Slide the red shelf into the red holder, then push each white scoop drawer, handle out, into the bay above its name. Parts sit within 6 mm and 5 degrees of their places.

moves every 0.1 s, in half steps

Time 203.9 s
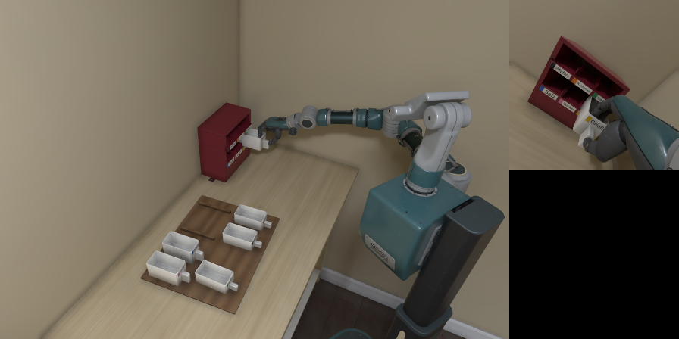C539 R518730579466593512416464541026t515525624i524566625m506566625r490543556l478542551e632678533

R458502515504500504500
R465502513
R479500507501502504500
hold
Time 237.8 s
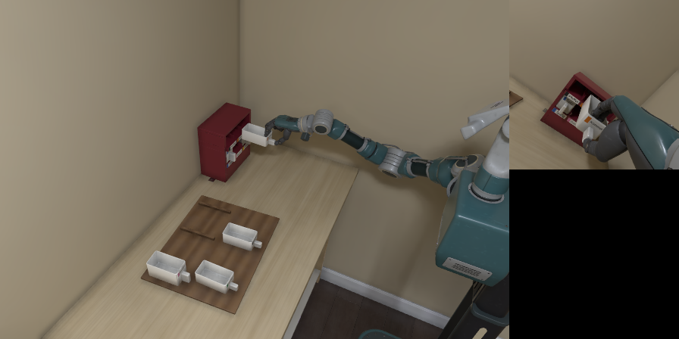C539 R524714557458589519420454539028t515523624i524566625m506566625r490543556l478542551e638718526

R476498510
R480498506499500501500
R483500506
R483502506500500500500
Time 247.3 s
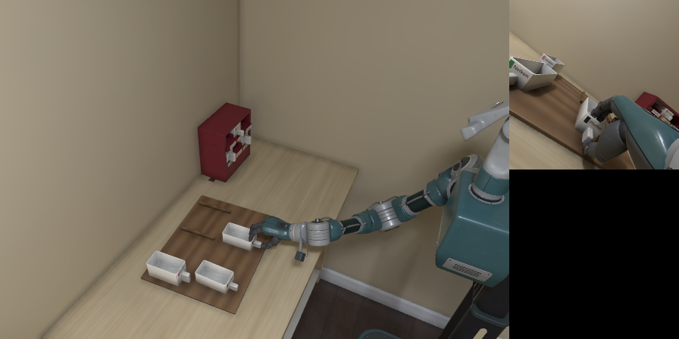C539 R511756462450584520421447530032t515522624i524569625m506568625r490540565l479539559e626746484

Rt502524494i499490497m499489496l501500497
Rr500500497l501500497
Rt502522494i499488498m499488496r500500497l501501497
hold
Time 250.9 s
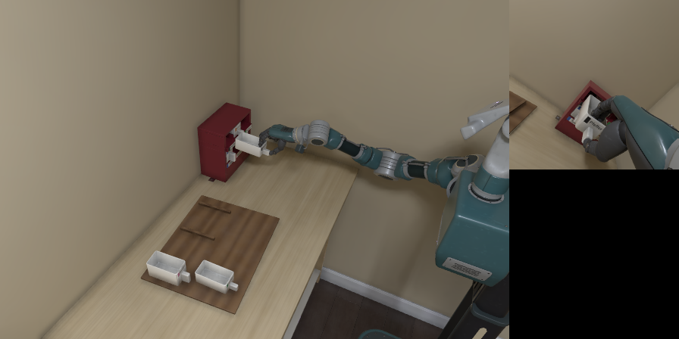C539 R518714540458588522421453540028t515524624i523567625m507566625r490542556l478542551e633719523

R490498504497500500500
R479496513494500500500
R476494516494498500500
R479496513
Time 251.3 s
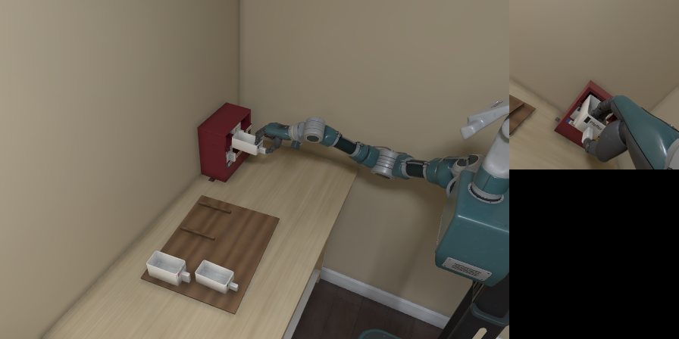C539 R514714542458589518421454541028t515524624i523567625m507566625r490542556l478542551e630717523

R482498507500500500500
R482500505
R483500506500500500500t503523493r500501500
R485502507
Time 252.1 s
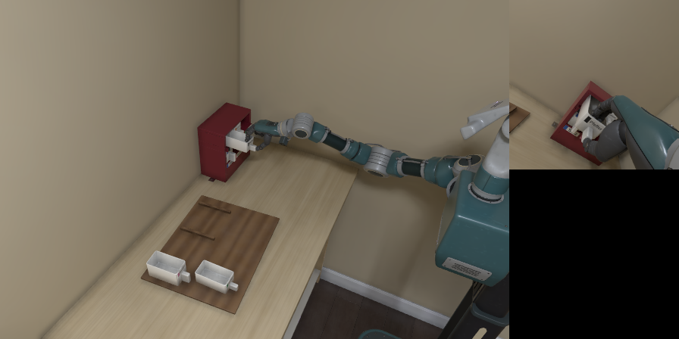C539 R505714547460590517420456541027t516524624i523567625m507566625r490543556l478542551e622713520

R454494522
R452494524
R457494519500502500500
R464494515
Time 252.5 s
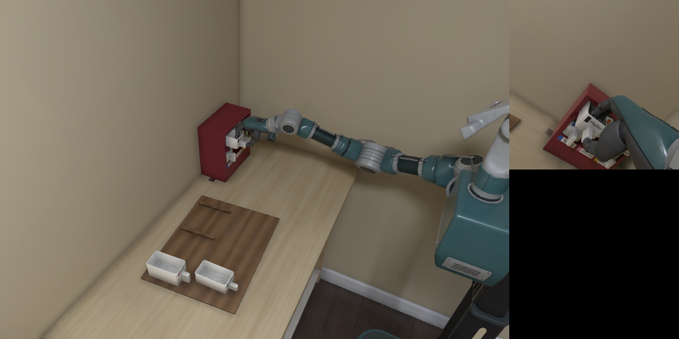C539 R495714552461590517420457542027t516524624i523567625m507566625r490543556l478542551e613706517

R479494507500500500500
hold
R503498497
hold
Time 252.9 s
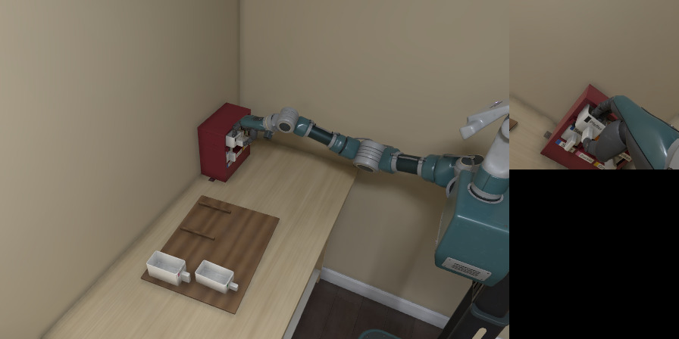C539 R493714553461591517420458542027t516524624i523567625m507566625r490543556l478542551e610703516

hold
Rt500512498i500495499m499495499
Rt500501500i500499500m500499500
Rt500499500i500501500m500501500
Rt500499500i500502500m500502500
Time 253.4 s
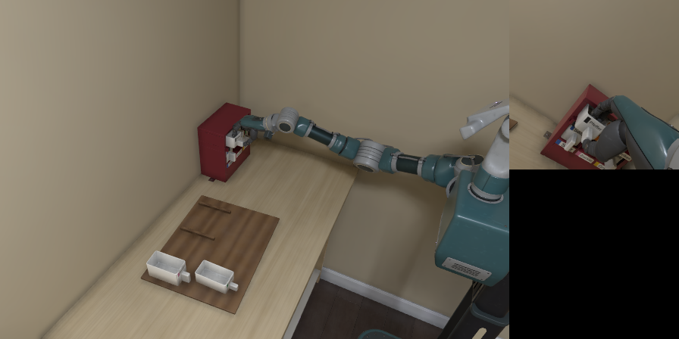C539 R493714553461590517420457542031t515522625i524567625m506567626r490543556l478542551e610703516

Rt500499500i500502500m500502500
R501500499t500498500i500503500m500503500
R501500499t500497500i500505500m500505500r500499502l500499503
Rr500498506
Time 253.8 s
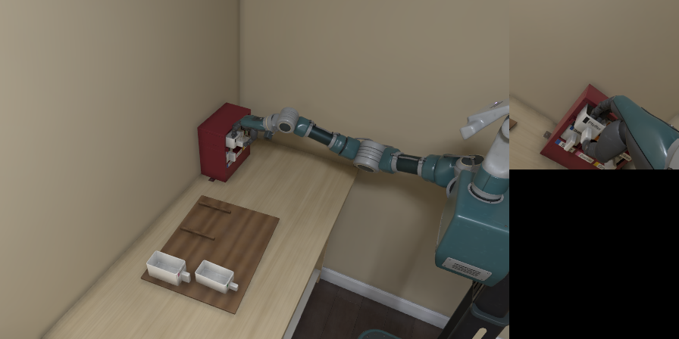C539 R493714553461590517420457542037t515520625i524571625m506571626r490543557l478541551e610703516

Rt500499500r500499505l501498506
Ri500501500l500499504
R501498496t500501500r500500502l500500503
Rr500500502l500500502
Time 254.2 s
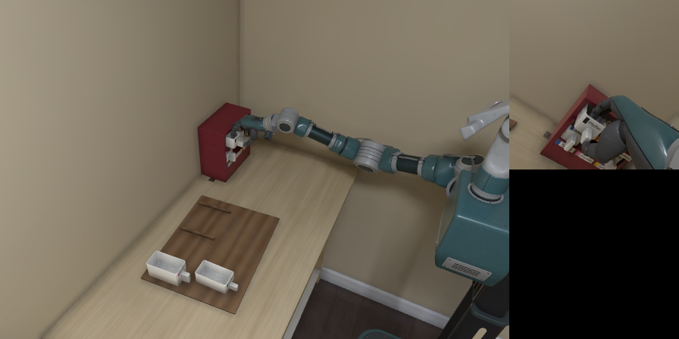C539 R493714553461590517420457542040t515519625i524574626m506574626r490541563l478540557e610703516

Rr500500502
Rr500500502
R504488493l501500501
R508472489r500499501
R515466484504500504500r500499501
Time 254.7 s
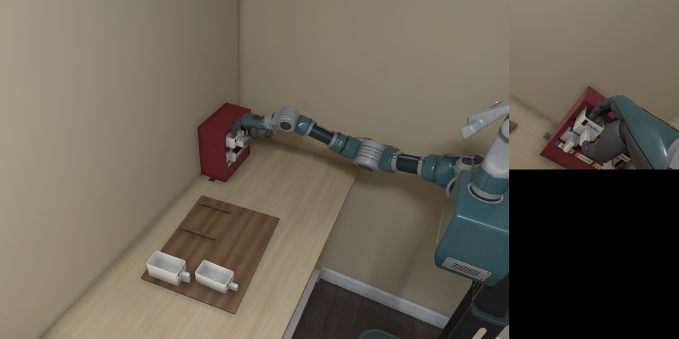C539 R494710552461590517420457542039t515519625i524574626m506574626r490541565l479539559e610703516

R524478481507500510500r500499501l500500501
R532496478512502520500e547546518
R539506477515502528500
R542512474516500529500
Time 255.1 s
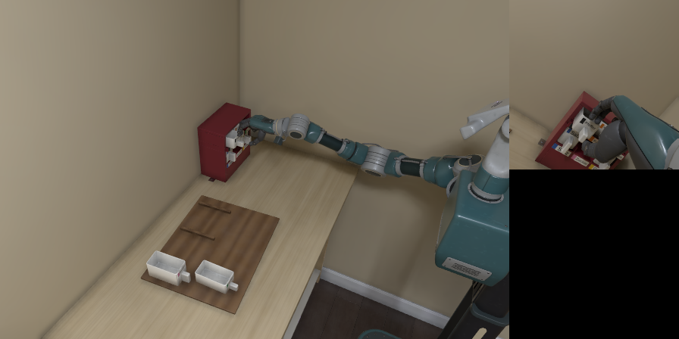C539 R500709549448582526428442538040t515519625i524574626m506574626r490540566l479539560e619711519

R541516475515500528500
R531526480512500522500
R518544487509500514500
R501554496504500507500
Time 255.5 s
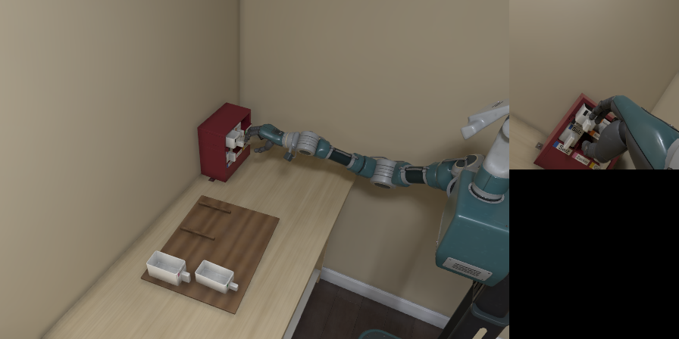C539 R505716546438572532436430533040t515519625i524574626m506574626r490540566l479539560e629724517

R489552503
R476536510
R466516515
R461502518m500501500
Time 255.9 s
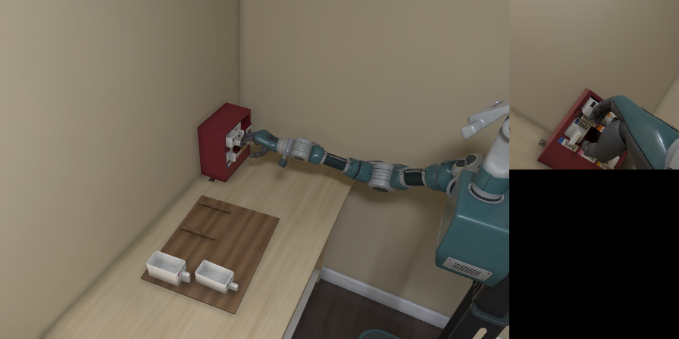C539 R500722549437571532437430533039t515519625i524574626m506574626r490540566l479539560e626726514

R461498518
R472496512
R487498504
R499498499
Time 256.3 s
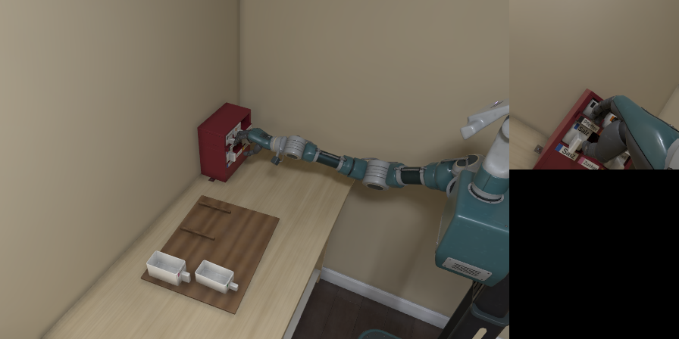C539 R495722551437571532437430533039t515519625i524574626m506573625r490540566l479539560e620722513

Rm500502500
hold
R504498496t500498500i500502500m500504500
R518498487501502501500t500492500i500508500m500511500
R538498478503502503500m500511500
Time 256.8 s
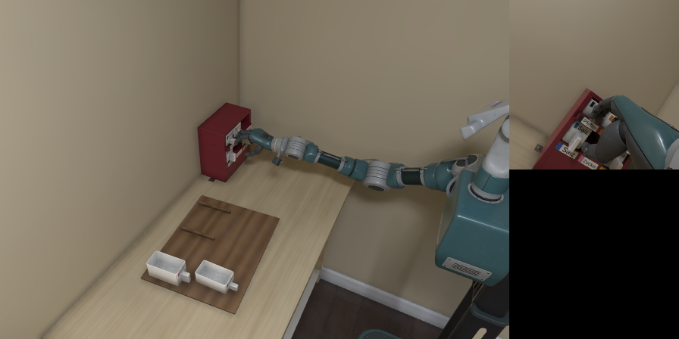C539 R497722550437571532437429533050t515515625i524579626m506581625r490540566l479539560e621723513

R560500466503500506500m500505500e555540506
R573498462504500507500m500499500
R566500466503500506500m500498500
R549500472501500504500
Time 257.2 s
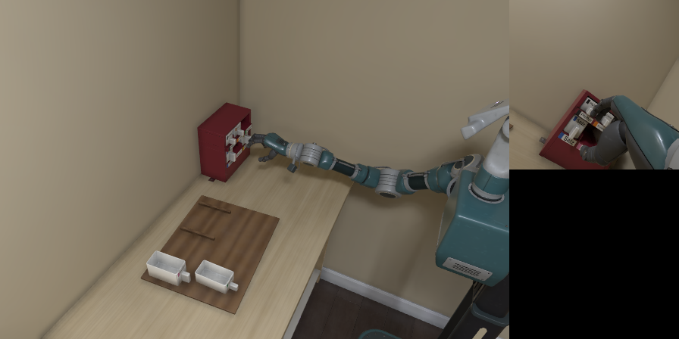C539 R510722544435567534440426531055t515511625i524582625m506582625r490540566l479539560e634732513

R525500483
hold
hold
hold
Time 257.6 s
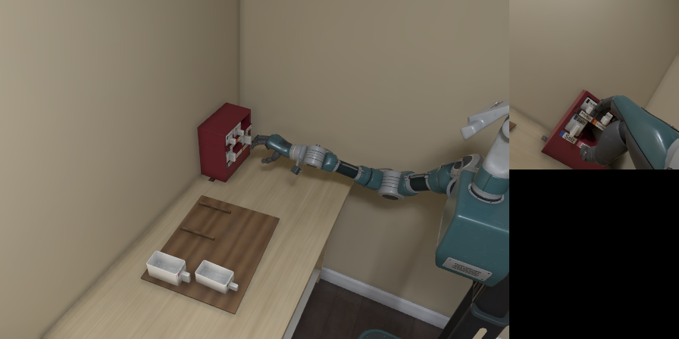C539 R511722543434567534441426531056t515511625i524582625m506582625r490540566l479539560e636734512

hold
B500500503
B500500511
B500500524
B500500537
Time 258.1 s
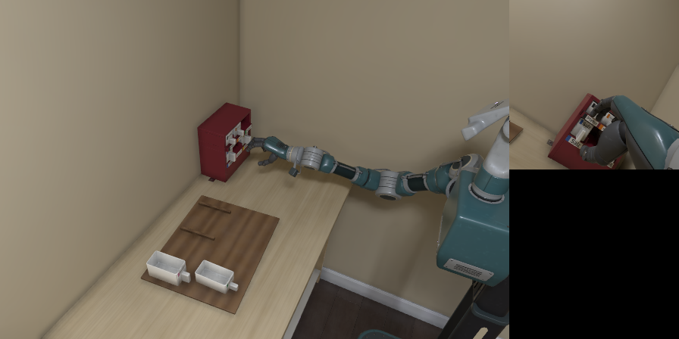C539 R506722536433567531439426529056t515511625i524582625m506582625r490540566l479539560e634734512

B499500549
B499500560
B499500569
B500500575
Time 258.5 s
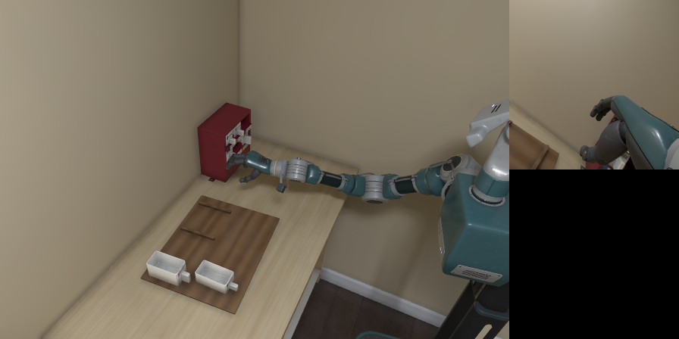C539 R488722508428567519435426518056t515511625i524582625m506582625r490540566l479539560e619734506

B499500579
B499500582
B499500583
B499500581
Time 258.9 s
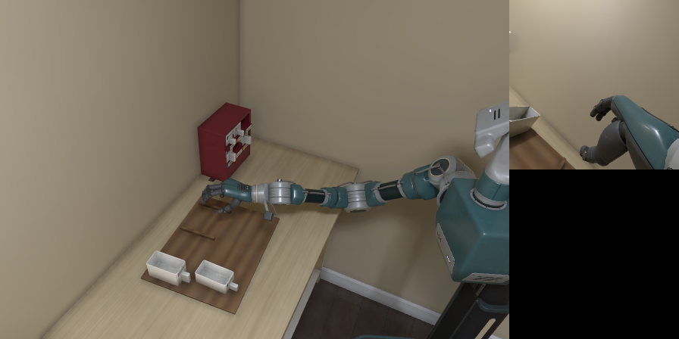C539 R471722466426567502433426502056t515511625i524582625m506582625r490540566l479539560e599734494

B499500577
B499500571
B500500563
B500500553
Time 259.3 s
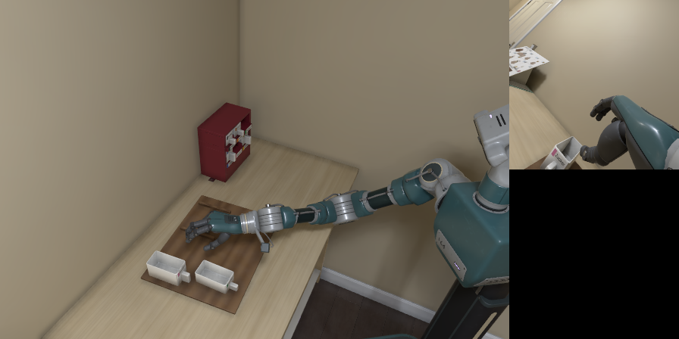C539 R465722428427567488434426489056t515511625i524582625m506582625r490540566l479539560e584734480

B500500542
B500500530
B500500518
hold
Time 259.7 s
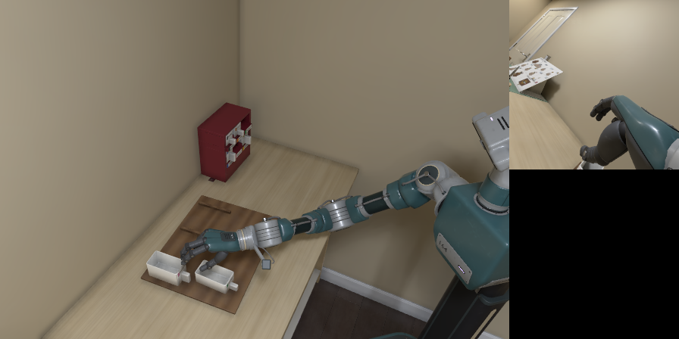C539 R464722412428567482435426484056t515511625i524582625m506582625r490540566l479539560e579734472

hold
hold
hold
hold
R510502498500506497500
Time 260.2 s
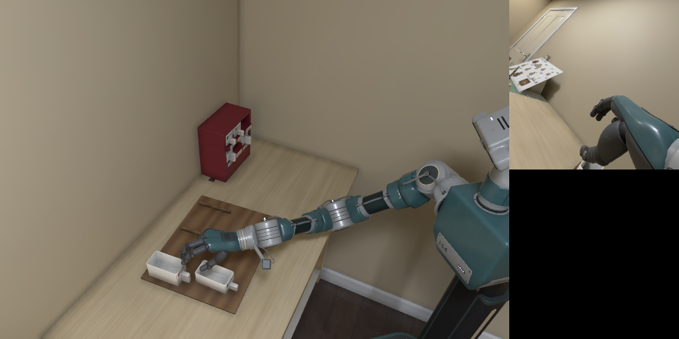C539 R464722413428567482435426484056t515511625i524582625m506582625r490540566l479539560e578734472

R521504501501512493500
R535508501503520489500
R544512501504524484500
R548516502504530482500
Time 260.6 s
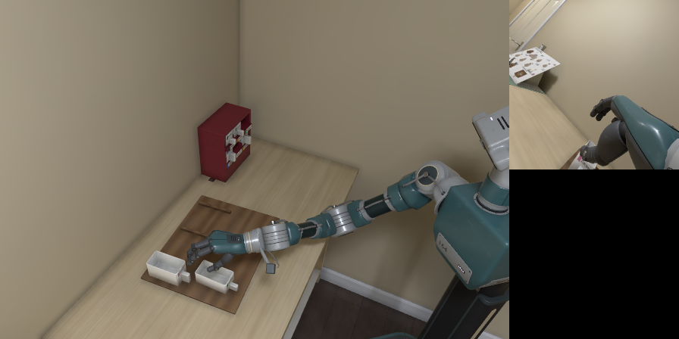C539 R470724414432573492428431492056t515511625i524582625m506582625r490540566l479539560e581738468

R550516503501532482500
R552516503500532480500
R552518503500532480500
R551516505500532480500
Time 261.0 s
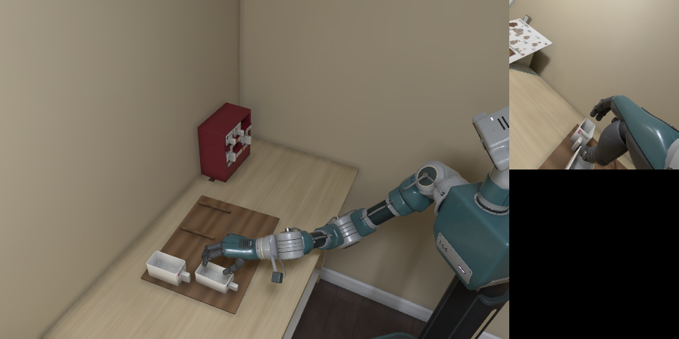C539 R481728415442581506419442508056t515511625i524582625m506582625r490540566l479539560e584742460

R550516503497532480500e504506462
R550516503497532480500e495498473
R548516505495532482500e490494485
R541518503495528485500e493496487
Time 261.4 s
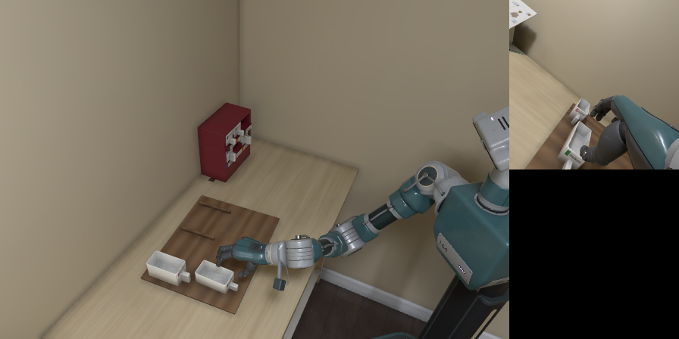C539 R491732416455588515416453528056t515511625i524582625m506582625r490540566l479539560e584743454

R531520502496520487500e493494496
R521528501497512492500e495494509
R513532501500506494500e500500514
R506524500
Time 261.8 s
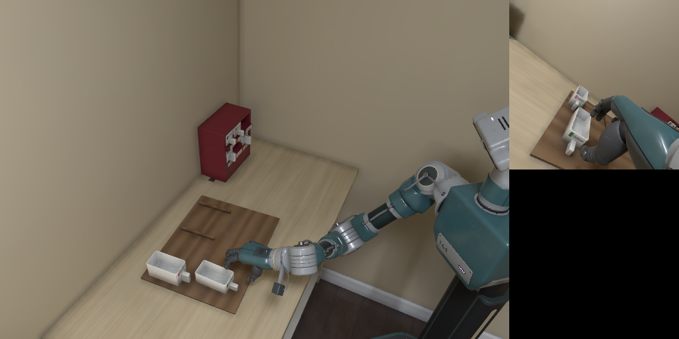C539 R496738417463591517417459538056t515511625i524582625m506582625r490540566l479539560e584742455

hold
hold
hold
R496514501t500505500i500495500m500495500
R490530504
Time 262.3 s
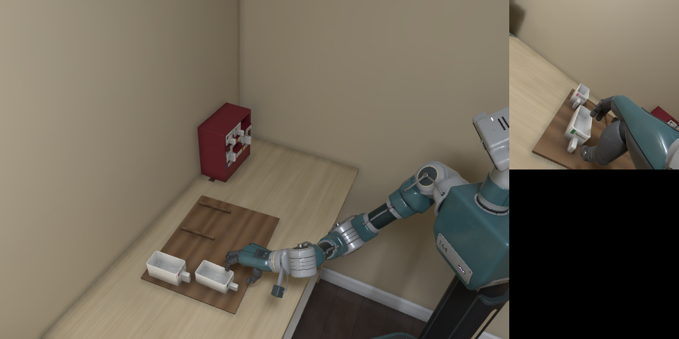C539 R495740417463591517417459538054t515512625i524581626m506581625r490540566l479539560e584742455

R486546509t500505500i500495500m500495500
R486550509t500504500i500495500m500495500
R490552507t500504500i500495500m500495500
R494544503t500504500i500495500m500495500
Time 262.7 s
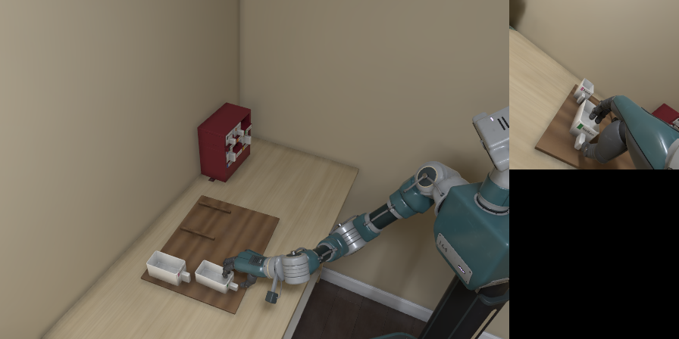C539 R492750419463591517417459538041t515518625i524574626m506574625r490540566l479539560e587744457

R497536500t500505500i500495500m500495500
R499530499t500505500i500494500m500495500
R501518499t500505500i500494500m500495500
Rt500505500i500494500m500495500
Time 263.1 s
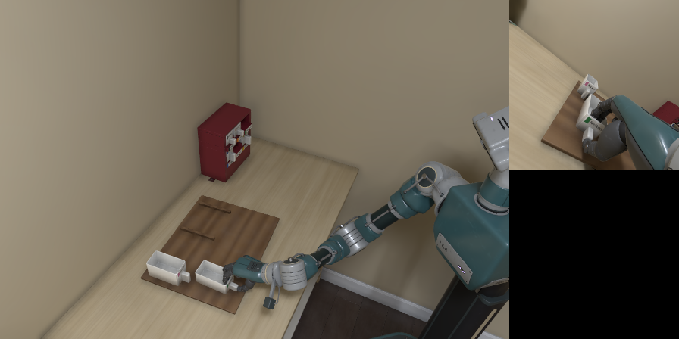C539 R492756419463591517417459538030t515523625i524568626m506569625r490540566l479539560e589746457

Rt500505499i500497499m500498499
Rt501513497i499494498m500495498r500500498l500500498
Rt501522493i498490496m499492496r500500497
Rt502523493i498488496m499490496r500500497l501500497
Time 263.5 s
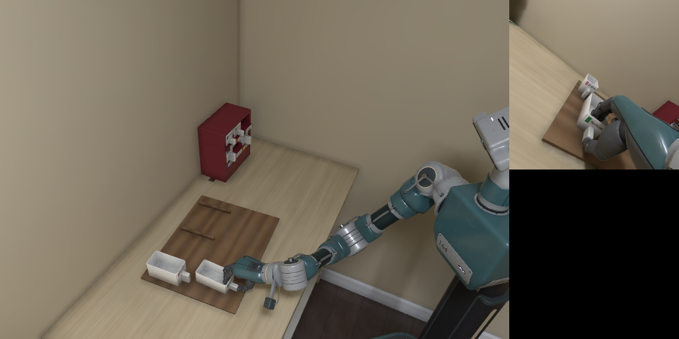C539 R492756419463591517417460538027t515525624i524567625m506567625r490540564l478539558e589746457

Rt502523493i498487496m499489496r500500497
Ri499487497r500500497l501501498
Rr500500497l500500498
Ri499488497r500500497l500500498
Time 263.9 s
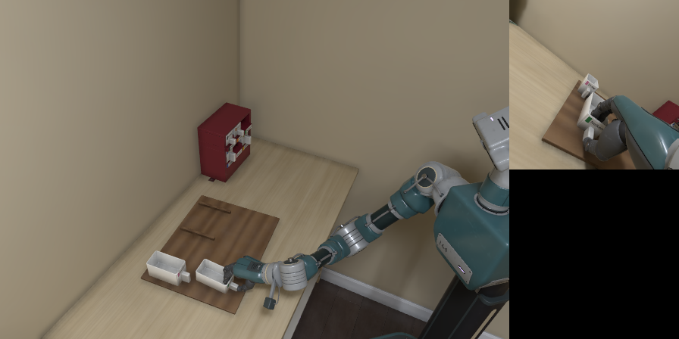C539 R492756419463591517417460538026t515525624i524566625m506567625r490540561l479540555e589746457

hold
Rr500501497l500501498
hold
hold
Rr499501499l500501498
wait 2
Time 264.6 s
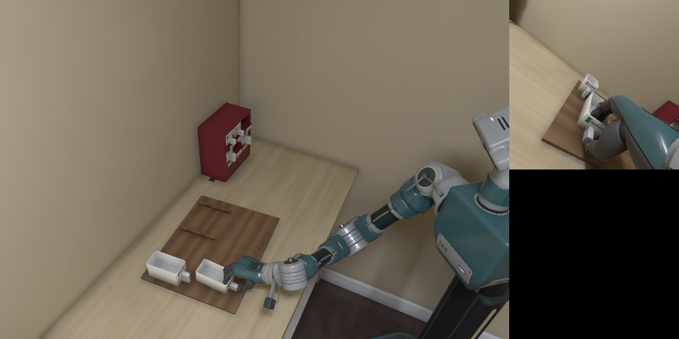C539 R492756419463591517417460538026t515525624i524566625m506567625r490541556l478542551e589746457

R503476500m500490497r500502499e489492503
R503454500e482486502
R501426501e474480498
R504414504500500503500e473480496
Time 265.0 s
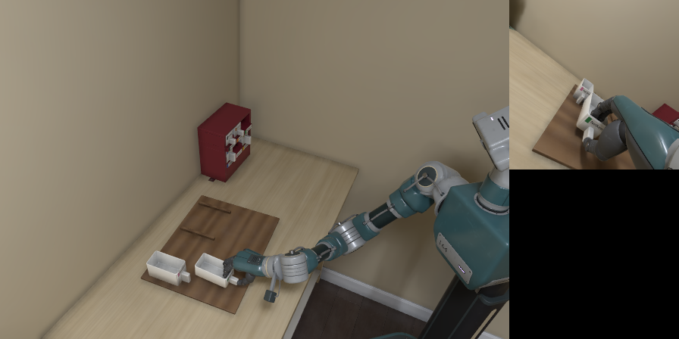C539 R492746420463591517417459538026t515525624i524566625m506567625r490543556l478542551e586744457

R512416520501502504500e479484510
R521432542504502507500
R530454573506500511500
R537472594506500514500
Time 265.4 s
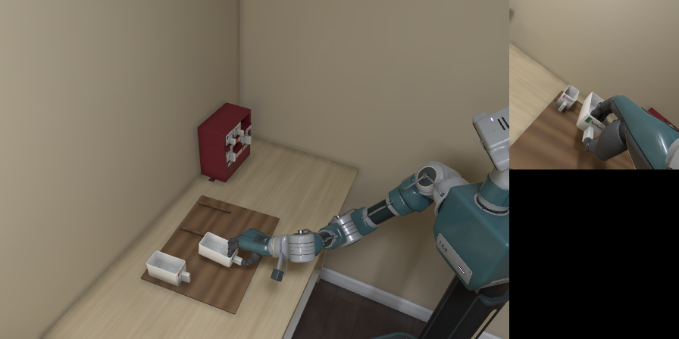C539 R496734430458589520420454538026t515525624i524566625m506567625r490543556l478542551e585742463

R543484605507500515500
R543484605509502517500e559502604
R542486607509502517500e564494606
R542486607509502517500e570486606
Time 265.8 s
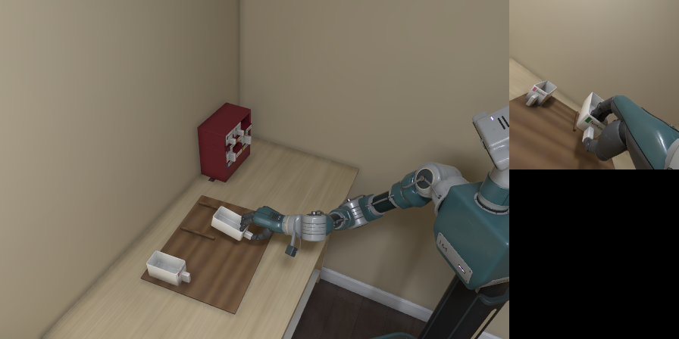C539 R503731453449582524426443535026t515525624i524566625m506567625r490543556l478542551e597743484

R542486607507502515500e575480603
R542484607506502514500
R542484607506500511500
R542482607504500510500
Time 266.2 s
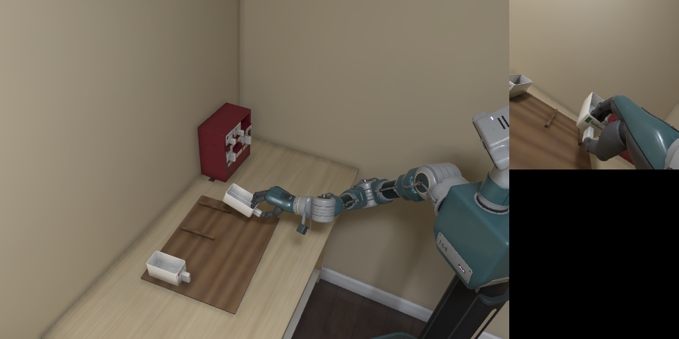C539 R511728475442576528431435533026t515525624i524566625m506567625r490543556l478542551e613737504

R542482607504502507500
R540482605e588444571
R540484605e587444559
R539482607
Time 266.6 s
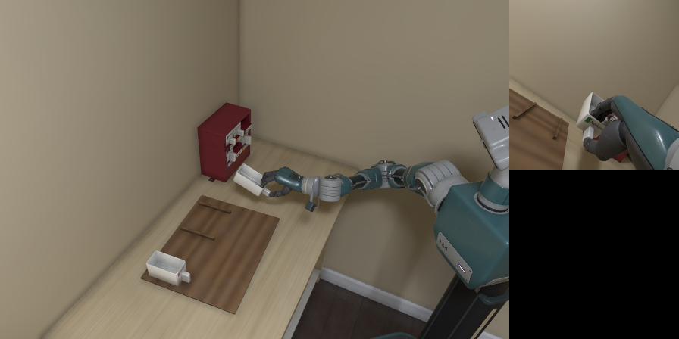C539 R519725497440575529433434533026t515525624i524566625m506567625r490543556l478542551e631726518

R537482608499502496500
R539480610498502493500
R539480610497502492500e571462516
R537482611497502489500
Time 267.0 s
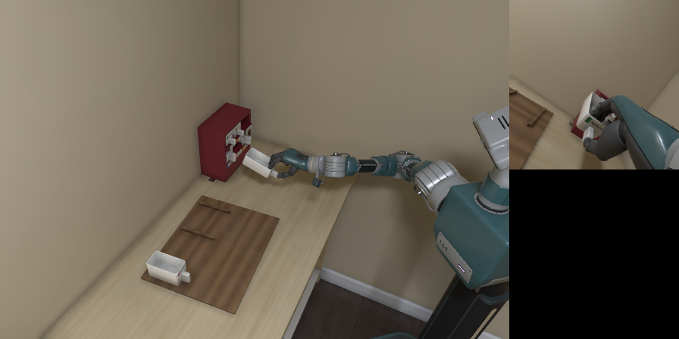C539 R527721520444579527430438535026t515525624i524566625m506567625r490543556l478542551e647719523

R537480611494502486500
R536480610493502485500e541466509
R536478610493502485500e530478504
R535478611494504486500e513496498
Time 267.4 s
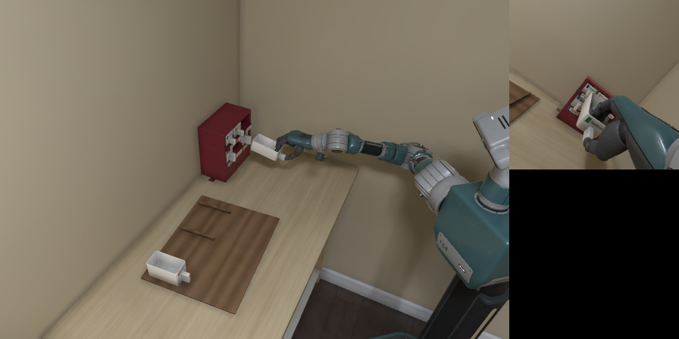C539 R535718542454586523424448539026t515525624i524566625m506567625r490543556l478542551e656712525

R535478611494502486500e499508496
R530482607494502486500e490494504
R510484596496500487500e478474517
R487488582497500489500
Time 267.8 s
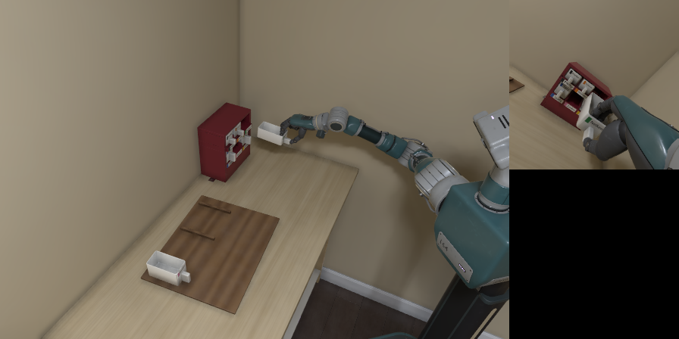C539 R540715563462591519419458541026t515525624i524566625m506567625r490543556l478542551e655710526

R470492557
R467496535500502497500
R476498513t504523493i498488496m500490496
hold
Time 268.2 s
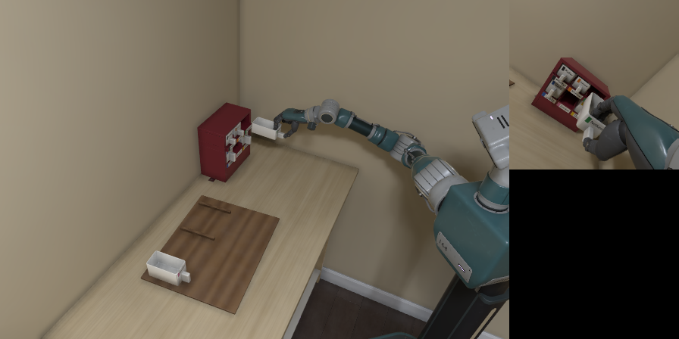C539 R534714570465592518419460542026t516525624i524566625m507566625r490543556l478542551e647705529

hold
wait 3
R501498496
hold
hold
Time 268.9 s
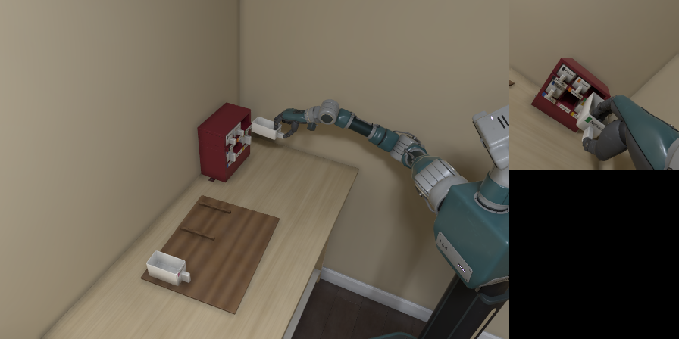C539 R534714570464592519419460542026t516525624i524566625m507566625r490543556l478542551e647705529

Rt501523493
hold
hold
R490496504499498499500
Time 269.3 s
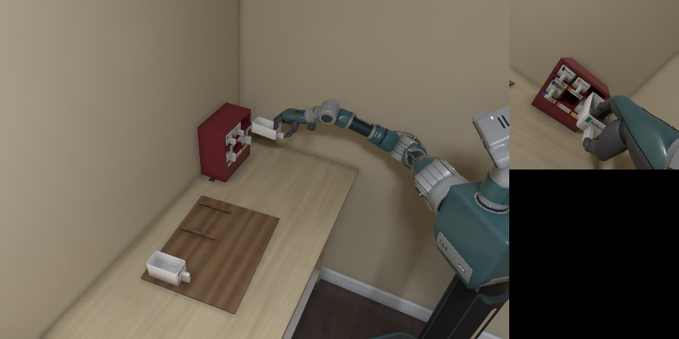C539 R534714570465592519419460542026t516525624i524566625m507566625r490543556l478542551e647705529

R479492513499496496500
R472490515499496496500
R475492512500498497500
R480496509
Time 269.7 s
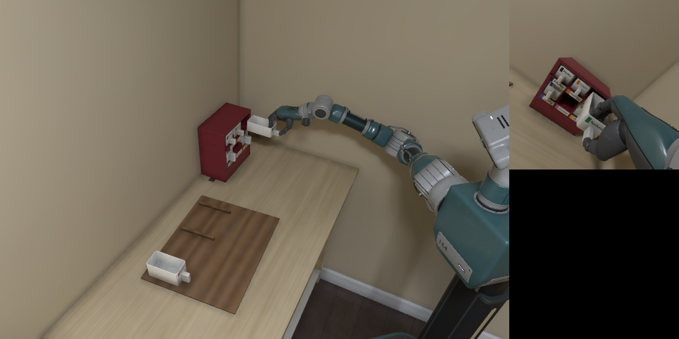C539 R529713573467593517417463541026t516525624i524566625m507566625r490543556l478542551e642701531

R483498509
R485500507500500500500
R483502506500500497500
R480500506
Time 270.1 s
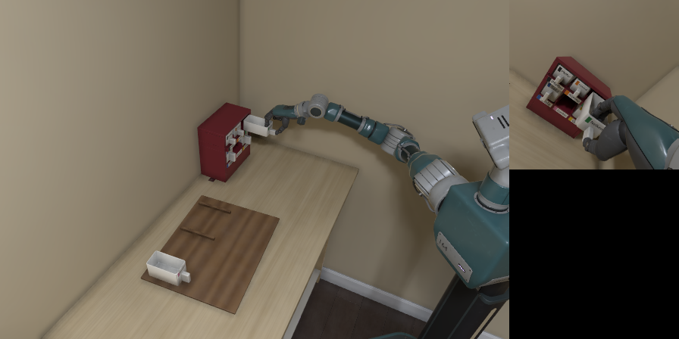C539 R525714575468593516416464541026t516525624i524566625m507566625r490543556l478542551e638699532

R478496509
R471494513500500500500
R464496518499500499500
R455496521
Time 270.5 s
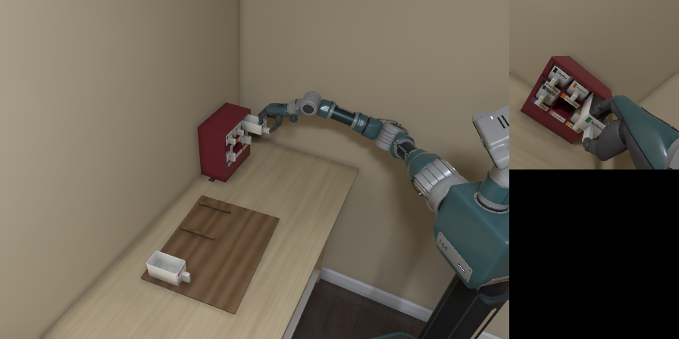C539 R519714579469594516416465541026t516525624i524566625m507566625r490543556l478542551e632694533

R452496521
R457496519500500500500
R465496516
R480496509500500500500
